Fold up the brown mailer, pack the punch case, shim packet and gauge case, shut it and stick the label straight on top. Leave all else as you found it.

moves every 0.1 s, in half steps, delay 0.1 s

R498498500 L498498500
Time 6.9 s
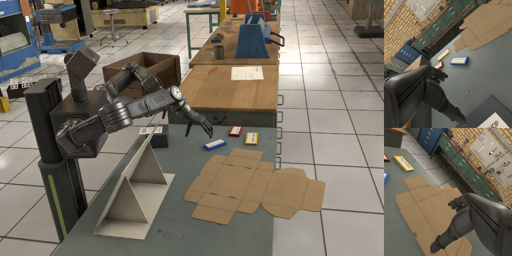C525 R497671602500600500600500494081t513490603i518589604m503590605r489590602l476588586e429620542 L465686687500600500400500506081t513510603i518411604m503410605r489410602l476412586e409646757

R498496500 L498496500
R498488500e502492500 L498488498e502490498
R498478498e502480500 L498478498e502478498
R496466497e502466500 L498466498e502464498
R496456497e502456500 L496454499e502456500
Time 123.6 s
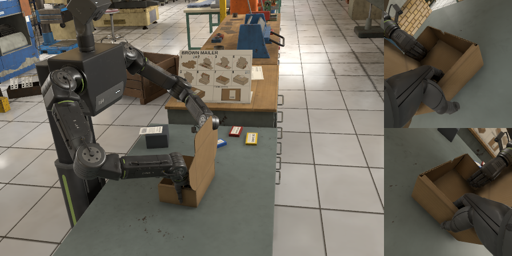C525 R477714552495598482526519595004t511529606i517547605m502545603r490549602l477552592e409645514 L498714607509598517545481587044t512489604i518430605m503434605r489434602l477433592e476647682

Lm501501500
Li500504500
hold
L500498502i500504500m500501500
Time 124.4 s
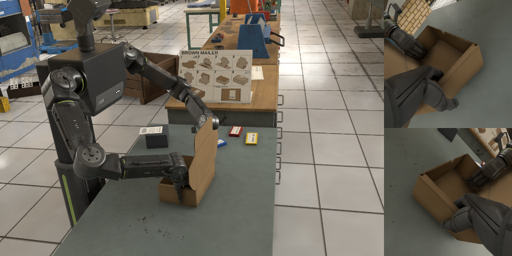C525 R477714552495598482526519595004t512531605i517548605m503546603r490549602l477552592e409645514 L499714607509598517544481587031t514479605i518433606m503437607r489440603l477441592e476647682

Li501508501m498508501r500511498
Li501509500m499510499r501512497
Lt500493498i501512498m500511498r501513496
Lt500490496i500513497r502513495
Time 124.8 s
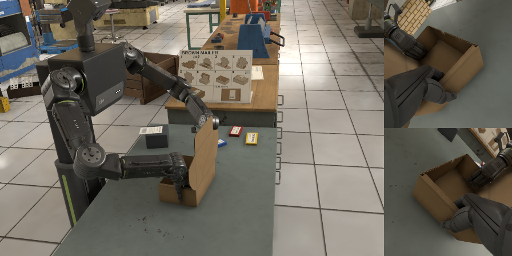C525 R477714552495598482526519595004t512531605i517548605m503547604r490549602l477552592e409645514 L498714607509598517545481587014t515469605i519442607m501443609r489447603l477445592e476647682

Lt499490496i499514496m501507498r502513494
Lt498488495
Lt498485494r501509495
Lt498481492r500507496
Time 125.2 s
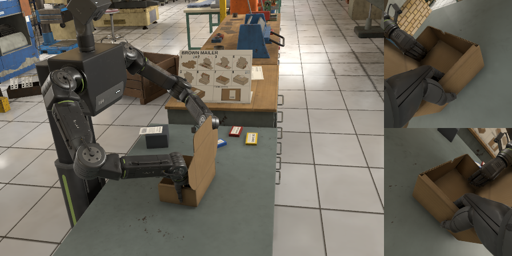C525 R477714552495598482526519595004t512531605i517549605m503547604r490549602l477552592e409645514 L498714607509598517545481587010t514470605i520447606m501448608r490452601l477445592e476647682

hold
hold
hold
Lt496495499i498511497m502509496r500500502l500502500
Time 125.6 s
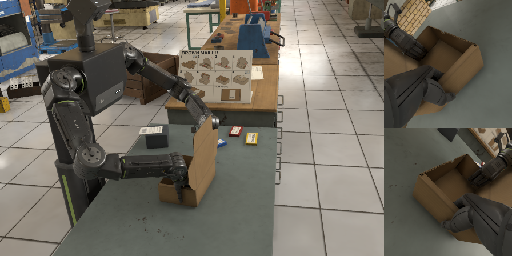C525 R477714552495598482526519595004t512531605i517549605m503547603r490549602l477552592e409645514 L499714607509598517545481587009t513468604i520447606m501447608r489451601l477445592e476647682

Lt496492499i498514495m503511495r500503502
Lt496489498m502511495r501504501l500502500
Lt498483496
Lt499479493m500508496
